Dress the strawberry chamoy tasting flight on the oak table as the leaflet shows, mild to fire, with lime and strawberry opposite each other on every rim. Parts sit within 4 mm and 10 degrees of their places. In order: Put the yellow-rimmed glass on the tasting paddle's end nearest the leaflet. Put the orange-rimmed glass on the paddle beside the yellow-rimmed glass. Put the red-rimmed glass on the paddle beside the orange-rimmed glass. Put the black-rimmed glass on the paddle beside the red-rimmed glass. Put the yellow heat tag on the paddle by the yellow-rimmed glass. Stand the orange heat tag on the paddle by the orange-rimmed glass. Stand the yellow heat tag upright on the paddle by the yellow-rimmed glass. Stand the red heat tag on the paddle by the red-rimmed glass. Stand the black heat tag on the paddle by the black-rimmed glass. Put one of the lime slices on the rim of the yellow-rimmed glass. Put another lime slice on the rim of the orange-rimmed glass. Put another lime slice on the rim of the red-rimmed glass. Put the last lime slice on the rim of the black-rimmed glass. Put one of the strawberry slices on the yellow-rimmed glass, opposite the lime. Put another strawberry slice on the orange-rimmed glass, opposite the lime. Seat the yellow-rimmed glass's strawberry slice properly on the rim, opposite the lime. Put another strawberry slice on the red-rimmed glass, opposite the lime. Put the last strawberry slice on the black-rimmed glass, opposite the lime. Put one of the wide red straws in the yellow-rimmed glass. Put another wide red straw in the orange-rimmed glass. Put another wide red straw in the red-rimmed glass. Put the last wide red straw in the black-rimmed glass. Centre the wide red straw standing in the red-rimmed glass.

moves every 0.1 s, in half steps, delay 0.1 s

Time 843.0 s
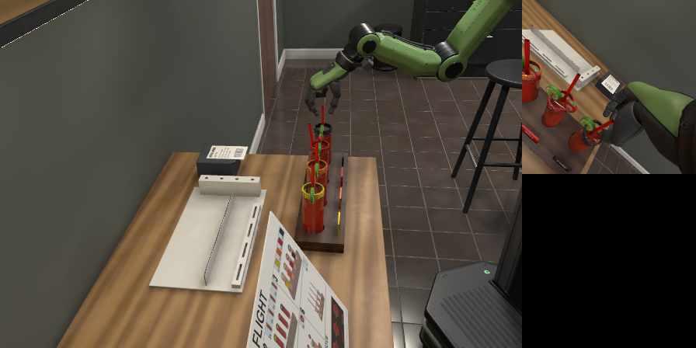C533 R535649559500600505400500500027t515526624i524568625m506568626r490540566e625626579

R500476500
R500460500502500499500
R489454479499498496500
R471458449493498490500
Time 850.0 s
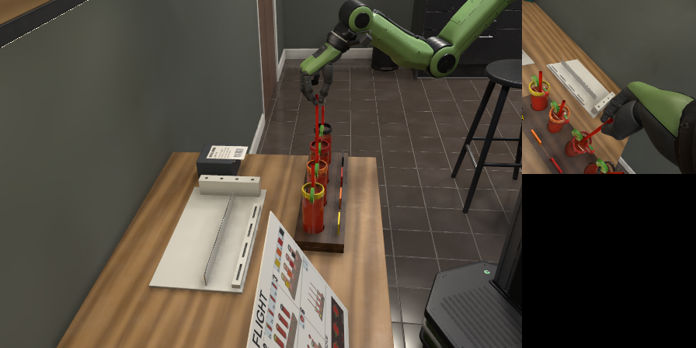C533 R529631534503600498401502483000t515538624i524554625m506552626r490540565e612616560

R509562498500498500500
R506552498
R503542498
R502524499
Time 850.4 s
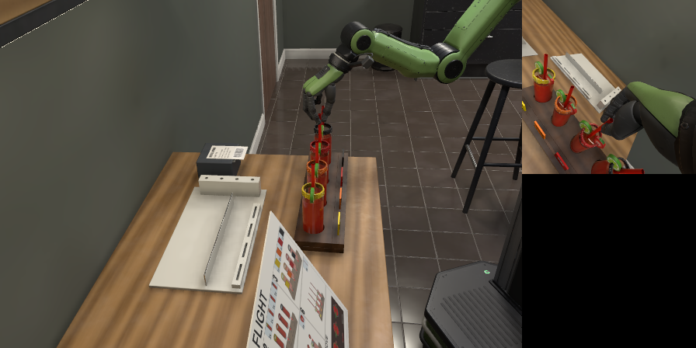C533 R530644533503600498402502482000t515538624i524554625m506552626r490540565e618621561

hold
hold
hold
R498504501
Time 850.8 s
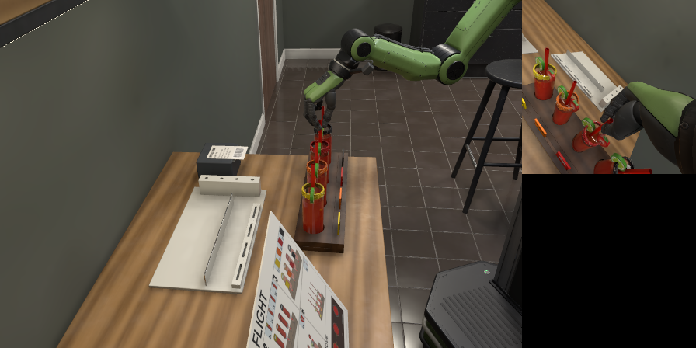C533 R531647533503600498402502482000t515538624i524554625m506552626r490540565e619622561

R498508501500500503500
R498508501
R501506502
hold
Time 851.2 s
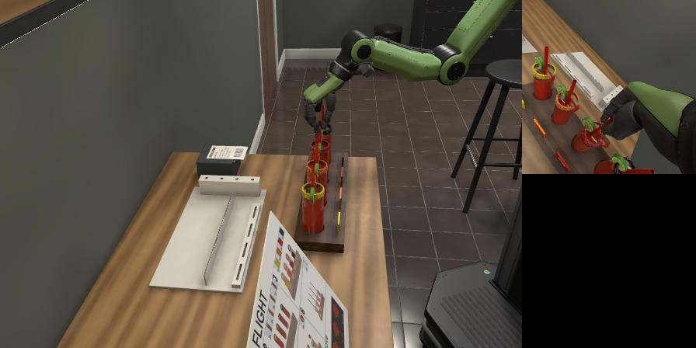C533 R530648533502600498402501482000t515538624i524554625m506552626r490540565e619622562

R500504500
hold
R500504500
R500504500
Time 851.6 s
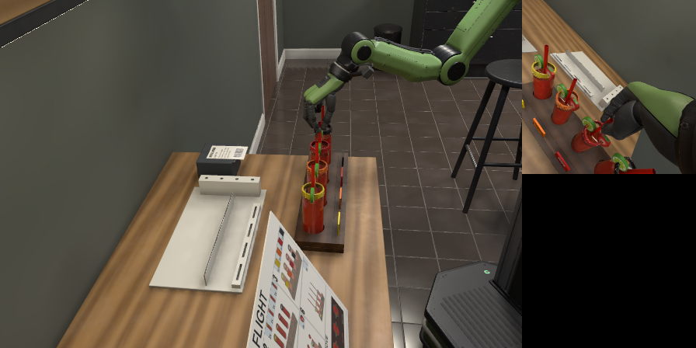C533 R530649533501600498402501482000t515538624i524554625m506552626r490540565e620622562

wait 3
Rt500501500
Rt500501500i500499500m500499500
Rt500498500i500502500m500502500
Rt500497500i500503500m500503500
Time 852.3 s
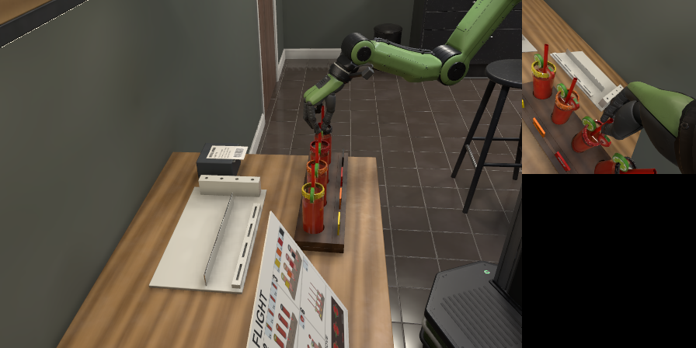C533 R530649533501600498402501482000t515538625i524554625m506552626r490540565e620622562

Rt500496500i500504500m500504500
Rt500498500
Rm500504500r500500501
hold
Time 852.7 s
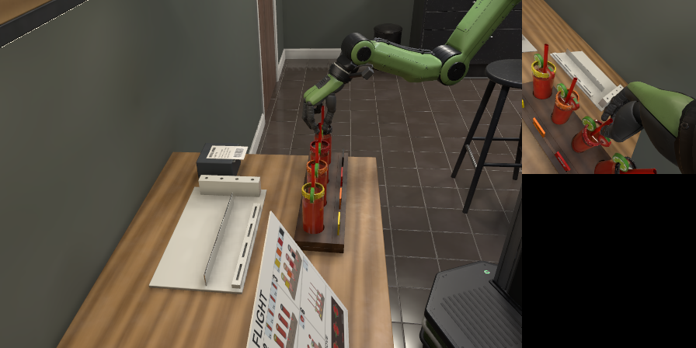C533 R530649533501600498402501482007t515535625i524558625m506556626r490540565e620622562

Rm500502500
Ri499500500
hold
hold
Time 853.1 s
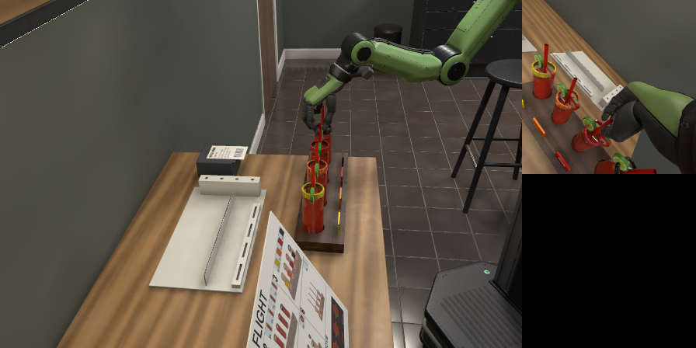C533 R530649533501600498402501482009t515535624i523558625m506559625r490540566e620622562

Rt500492500i500508500m500508500
R500498500t500484500i500517500m500516500
Rt500477500i500522500m500520500
Rt500476500i500524500m500522500
Rm500517500
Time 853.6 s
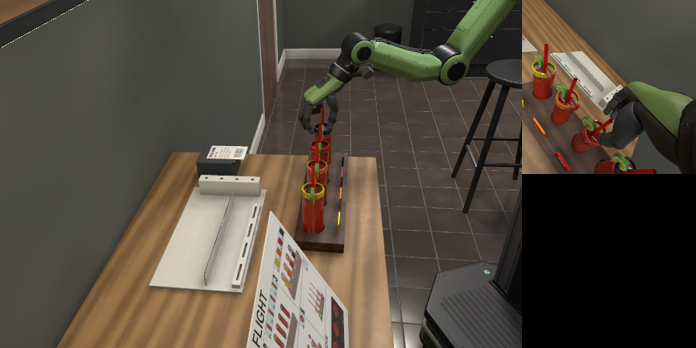C533 R530649533501600498402501482044t515517625i524577626m506576626r490540566e620622562

hold
hold
hold
R500498500
R500496500
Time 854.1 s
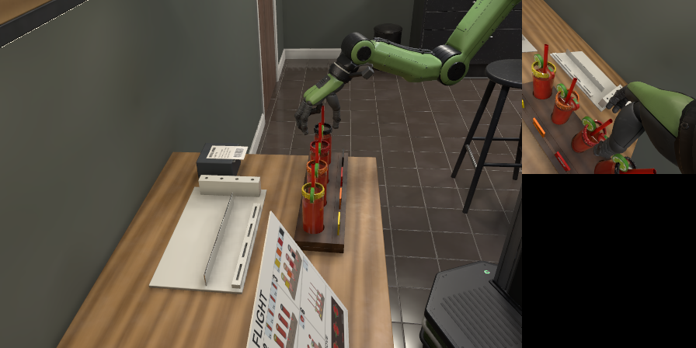C533 R530649533501600498402501482070t515504625i524589625m506590626r490540566e620622562

R500492500
R500488500
R500480500
R500466500
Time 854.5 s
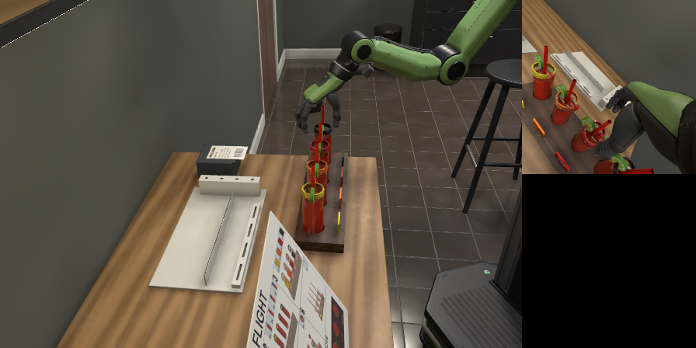C533 R530648533501600498402501482070t515504625i524589625m506590626r490540566e619622562

R502448499
R503430500502498499500
R508414501
R516400505
